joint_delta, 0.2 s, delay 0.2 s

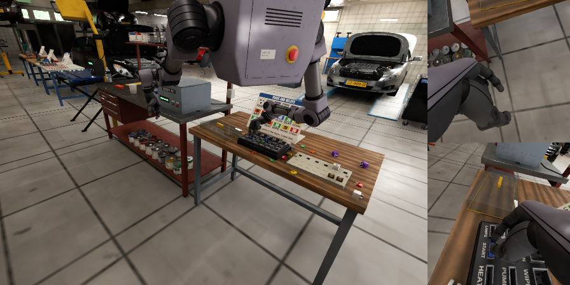R joints -11 25 96 46 -52 -3, 406 -334 88, -8 34 -94, 100 8 -5, 0, tips 15 37 124, 21 57 126, 5 43 74, -11 40 66, -27 38 59. L joints 55 -1 32 6 -90 -46, 598 259 217, -46 34 -82, -51 65 56, 24, tips 15 -20 124, 23 -73 125, 5 -44 74, -11 -40 66, -27 -38 59. Torso joints 664. Base. Camera -567 431 631, 80 -40 -46, -43 -90 4

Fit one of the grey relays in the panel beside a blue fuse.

R505490476503511479500t500499500i500500500m500500500r500500500l500500500 L498500504500498500501t500500500i500500500m500500501r500500500l500500499 B500500500
